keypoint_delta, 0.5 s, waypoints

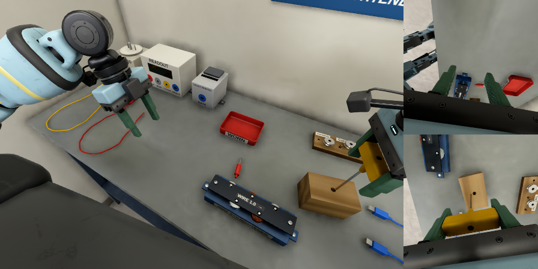R 303 305 171, -1 100 0, 27 0 96, 75. L -140 327 314, 29 94 -18, 52 1 86, 56. Base. Camera 483, 0 76 65, 100 0 0

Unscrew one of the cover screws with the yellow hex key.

R445485506464500533535501464 L500500500 B500500500
